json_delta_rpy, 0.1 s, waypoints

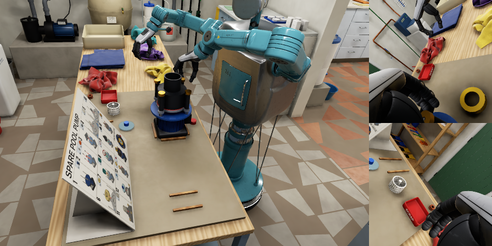R 431 -391 214, 0 0 -100, 100 0 0, 31, tips 15 24 124, 24 70 125, 7 70 125. L 400 -44 241, 1 -1 -100, -48 88 -1, 34, tips 15 -24 124, 24 -71 126, 6 -75 126. Base. Camera 995 765 735, -48 -65 -59, -83 55 7

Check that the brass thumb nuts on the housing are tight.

{"right": {"position": {"x": -0.6, "y": 1.4, "z": 0.8}, "rotation": {"roll": -0.1, "pitch": 0.0, "yaw": 0.0}, "thumb": {"thumb_x": 0.2, "thumb_y": 0.1, "thumb_z": 0.0}, "index": {"index_x": 0.0, "index_y": -0.1, "index_z": 0.0}, "middle": {"middle_x": 0.0, "middle_y": 0.1, "middle_z": 0.0}}, "left": {"position": {"x": 17.9, "y": -2.0, "z": -0.7}, "rotation": {"roll": -1.5, "pitch": -0.6, "yaw": 29.6}, "grip": 0.32, "thumb": {"thumb_x": -1.0, "thumb_y": -0.7, "thumb_z": -0.4}, "index": {"index_x": -1.0, "index_y": 1.7, "index_z": -0.1}, "middle": {"middle_x": -0.1, "middle_y": 9.0, "middle_z": -1.9}}, "base": {"forward": -0.1, "left": 0.5, "turn_left": 0.0}}
